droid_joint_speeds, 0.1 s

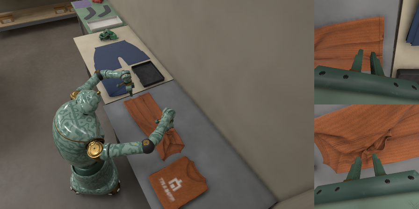R joints 117 30 -100 68 -111 106 4, 644 -209 908, 0 4 -100, 0 100 4, 29. L joints 95 48 -63 107 -136 127 172, 534 220 934, 9 -13 -99, 34 93 -10, 20. Torso joints 190. Base. Camera 160 -848 2193, 32 54 -78, 88 -47 4

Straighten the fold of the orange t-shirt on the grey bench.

[0.02, 0.03, 0.00, 0.05, 0.00, 0.01, 0.02, 0.74, 0.00, 0.01, 0.01, 0.02, 0.00, 0.01, 0.01, 0.82, 0.000, 0.000, 0.000, 0.00]
